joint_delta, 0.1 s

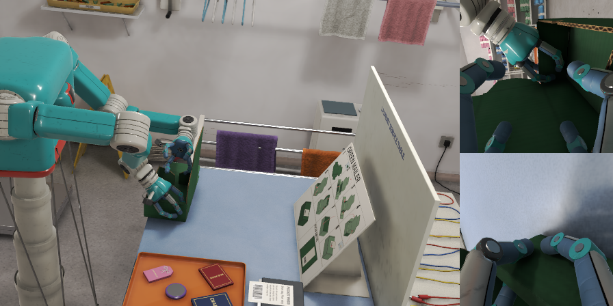R joints 89 23 -119 103 37 -72 2, 485 -123 38, 67 -16 -72, -34 80 -49, 16, tips 0 -13 122, 15 0 123, 0 16 120, -16 0 123. L joints 34 14 -14 62 101 -85 -46, 473 56 104, -17 -97 -17, -64 24 -73, 78, tips 0 46 123, 46 0 123, 0 -45 123, -44 0 123. Torso joints 560. Base. Camera 481 -1591 1087, 9 87 -49, 99 -5 9

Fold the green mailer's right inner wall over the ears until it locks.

R493484491496477472521506t500498499i502500499m500503500r497500499 L498496501477502495488508t500507499i500500501m500500501r488500498 B500500500
